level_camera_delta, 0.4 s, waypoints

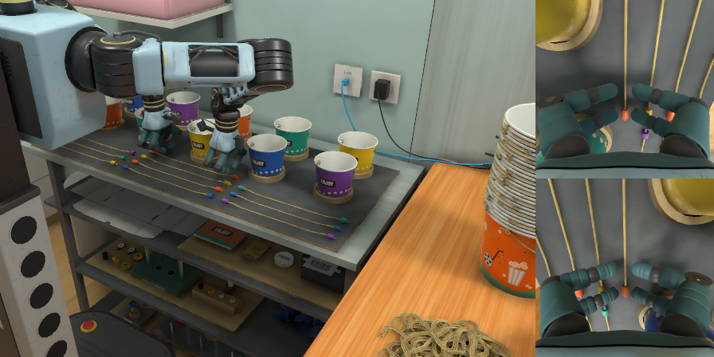R -111 683 1234, -8 100 5, 52 0 86, 14, tips 19 -15 109, 19 15 109, -19 16 109, -19 -16 109. L -298 683 1346, 8 100 -4, -51 0 -86, 15, tips 19 15 109, 19 -16 109, -19 -16 109, -19 16 109. Base. Camera 707, 0 50 87, 100 -1 0

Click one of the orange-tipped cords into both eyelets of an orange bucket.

R501521501500501500501t500500499i500500500m500500500r500500500 L501521500500499500501t500500500i500500501m500500501r500500500 B500500500
